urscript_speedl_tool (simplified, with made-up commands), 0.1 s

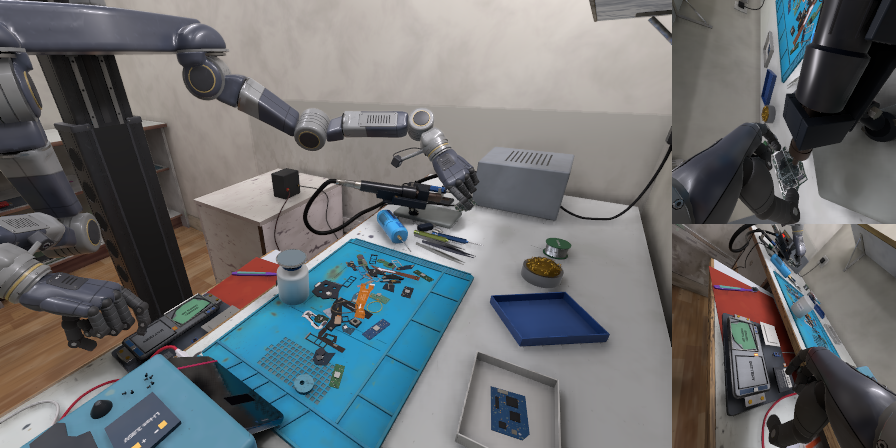R -371 387 382, 17 98 -11, 96 -14 23, 42, tips 15 7 117, 15 85 119, 7 43 74, -10 40 66, -21 39 59. L 317 334 750, 57 82 -3, 5 0 100, 39, tips 15 -10 113, 15 -82 112, 6 -45 63, -10 -43 56, -22 -42 51. Base. Camera 1149, -2 45 89, 100 4 0

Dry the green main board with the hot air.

right: speedl(in_tool([0.000, 0.000, 0.000, 0.00, 0.00, 0.00]), a=5)
right: rq_move(145)
right: set_thumb([0.000, 0.000, 0.000])
right: set_index([0.000, 0.000, 0.000])
right: set_middle([0.000, 0.000, 0.000])
right: set_ring([0.000, 0.000, 0.000])
right: set_little([0.000, 0.000, 0.000])
left: speedl(in_tool([0.000, 0.000, 0.000, 0.00, 0.00, 0.00]), a=5)
left: rq_move(193)
left: set_thumb([0.000, 0.000, 0.000])
left: set_index([0.000, 0.000, 0.000])
left: set_middle([0.000, 0.000, 0.000])
left: set_ring([0.000, 0.000, 0.000])
left: set_little([0.000, 0.000, 0.000])
set_base([0.000, 0.000, 0.00])
